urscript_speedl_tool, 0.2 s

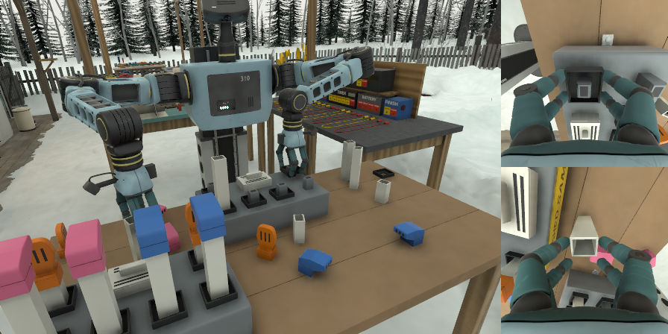R -264 366 563, 0 100 0, -67 0 74, 39, tips 19 -27 131, 19 27 131, -19 28 131, -19 -27 131. L 118 395 887, -1 100 1, 38 1 -92, 46, tips 19 30 130, 19 -31 131, -19 -31 131, -19 31 131. Base. Camera 505, -2 40 92, 100 4 0

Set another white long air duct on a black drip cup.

speedl(in_tool([0.004, -0.001, 0.011, 0.00, 0.00, 0.00]), a=5) # right
rq_move(196) # right
set_thumb([0.000, 0.031, 0.000]) # right
set_index([0.000, -0.025, 0.000]) # right
set_middle([0.000, -0.025, 0.000]) # right
set_ring([0.000, 0.025, 0.000]) # right
speedl(in_tool([0.005, 0.000, 0.042, 0.00, 0.00, 0.00]), a=5) # left
rq_move(183) # left
set_thumb([0.000, 0.079, 0.023]) # left
set_index([0.000, -0.118, 0.050]) # left
set_middle([0.000, -0.116, 0.045]) # left
set_ring([0.000, 0.114, 0.045]) # left
set_base([0.000, 0.000, 0.00])
